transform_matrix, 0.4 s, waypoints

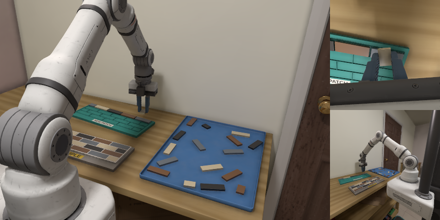R 683 88 60, 1 0 -100, 19 -98 0, 21. Base. Camera -263 -399 549, 84 34 -42, 39 -92 4
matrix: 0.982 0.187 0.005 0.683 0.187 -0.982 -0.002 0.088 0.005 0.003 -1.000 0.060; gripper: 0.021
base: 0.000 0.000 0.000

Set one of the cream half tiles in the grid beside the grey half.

matrix: 0.791 0.611 0.007 0.669 0.611 -0.791 -0.004 0.201 0.003 0.007 -1.000 0.060; gripper: 0.000
base: 0.000 0.000 0.001
